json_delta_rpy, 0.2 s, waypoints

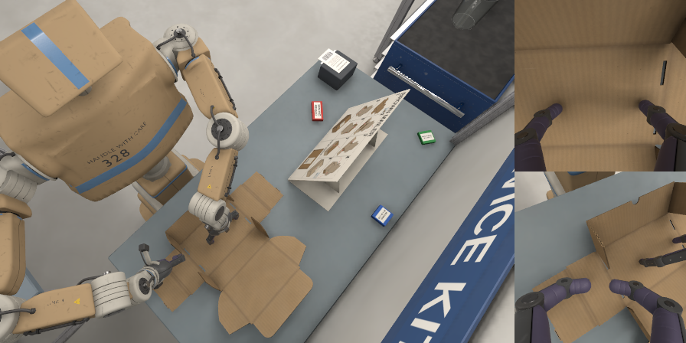R 348 -175 105, -20 33 -92, 52 83 18, 21, tips 0 -19 130, 0 18 131. L 389 9 17, 0 -1 -100, 2 100 -1, 103, tips 0 60 146, 0 -60 146. Base. Camera 601 -29 1049, -25 26 -93, 73 68 -1

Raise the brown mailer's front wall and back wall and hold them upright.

{"right": {"position": {"x": 18.9, "y": -22.3, "z": -1.5}, "rotation": {"roll": 6.2, "pitch": 8.3, "yaw": -12.6}, "thumb": {"thumb_x": 0.0, "thumb_y": -0.3, "thumb_z": 0.0}, "index": {"index_x": 0.0, "index_y": 0.9, "index_z": -0.3}}, "left": {"position": {"x": -1.9, "y": 0.5, "z": -11.1}, "rotation": {"roll": 0.4, "pitch": 0.2, "yaw": -0.4}, "thumb": {"thumb_x": 0.0, "thumb_y": -2.4, "thumb_z": 1.3}, "index": {"index_x": 0.0, "index_y": -1.9, "index_z": 0.3}}, "base": {"forward": 0.1, "left": -0.1, "turn_left": 0.0}}
